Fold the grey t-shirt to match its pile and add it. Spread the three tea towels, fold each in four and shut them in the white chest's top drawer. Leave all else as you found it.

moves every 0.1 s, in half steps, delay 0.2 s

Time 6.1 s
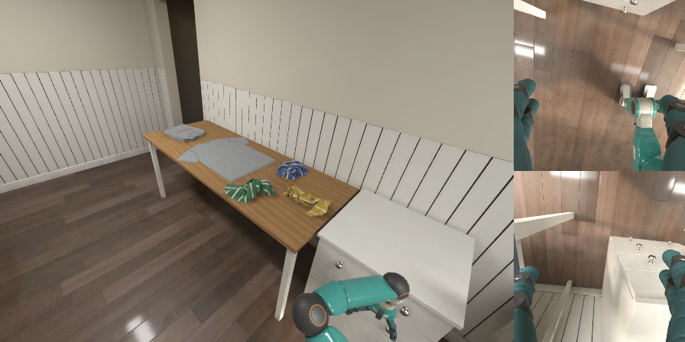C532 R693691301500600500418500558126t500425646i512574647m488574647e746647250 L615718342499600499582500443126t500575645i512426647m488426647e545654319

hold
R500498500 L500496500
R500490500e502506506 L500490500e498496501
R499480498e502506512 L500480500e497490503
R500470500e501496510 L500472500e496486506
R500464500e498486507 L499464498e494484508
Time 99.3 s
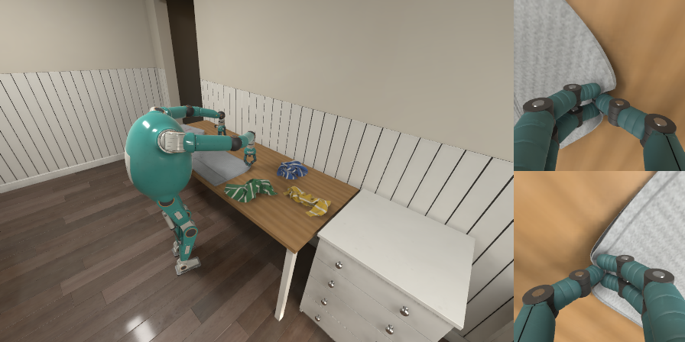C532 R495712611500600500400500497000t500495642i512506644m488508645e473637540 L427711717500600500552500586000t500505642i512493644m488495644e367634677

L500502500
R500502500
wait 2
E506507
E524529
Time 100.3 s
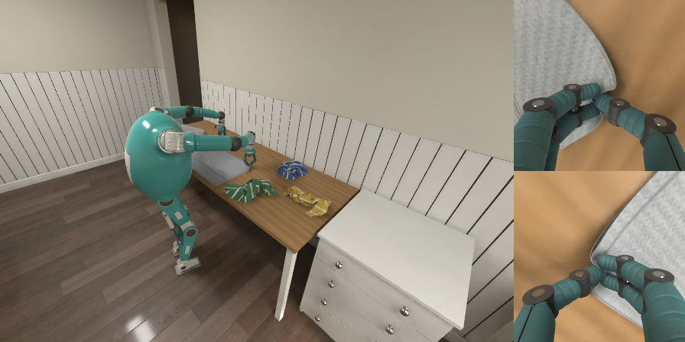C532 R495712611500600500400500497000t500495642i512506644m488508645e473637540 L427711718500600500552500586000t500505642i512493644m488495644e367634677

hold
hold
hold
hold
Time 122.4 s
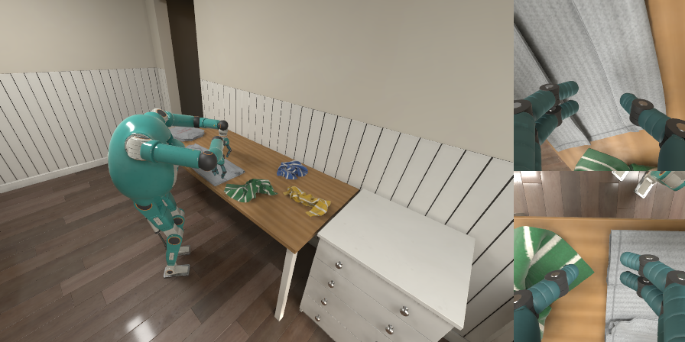C532 R447697547500600500426500567044t500469645i512530647m488530647e449631472 L446695606498600493595505532044t500531646i512470647m488470647e390649656

R489504509500536500500 L553506488503516497500
R490506507500536500500 L552508486503516497500
R490506507500536500500 L550508485505514497500
R490506507500536500500 L551508483505514497500
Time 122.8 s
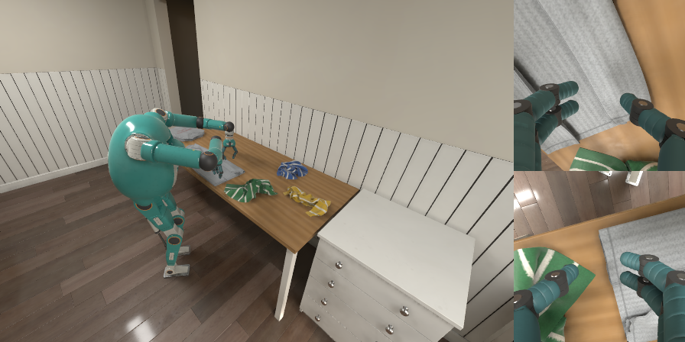C532 R444698549500600500450500587044t500469645i512530647m488530647e449633474 L459697604498600496598502520044t500531646i512470647m488470647e400647647

R490508507500536500500 L549510483505514497500
R490518507500534500500 L549522481502512499500
R490530505501530498500 L548534478501510498500
R490538505501526498500e498518508 L544542477501510498500
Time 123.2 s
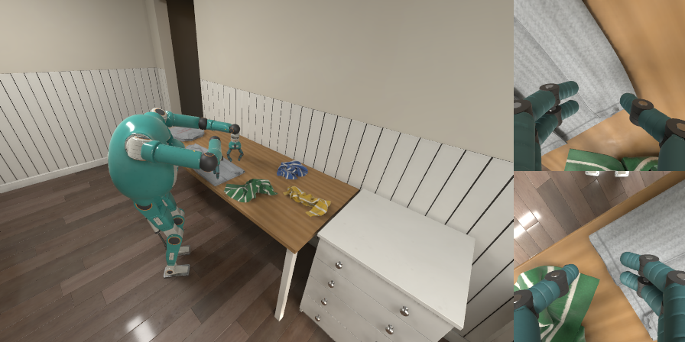C532 R442699551500600500472500596044t500469645i512530647m488530647e449635476 L469698601499600500599501511044t500531646i512470647m488470647e406646640

R493538504500522500500 L537542479501508498500
R495532503500518500500 L530534484501506498500
R496524501500514500500 L522526490
R498514501 L510514493500502500500
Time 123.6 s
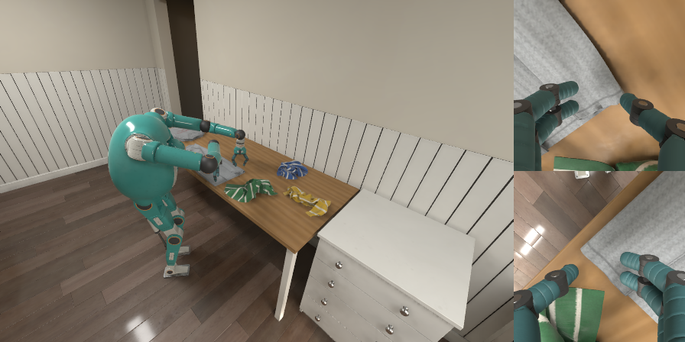C532 R440707552500600500492500600044t500469645i512530647m488530647e448639477 L479706596500600500600500503044t500531646i512470647m488470647e412647629

L502504499
L500500500
hold
L500502500
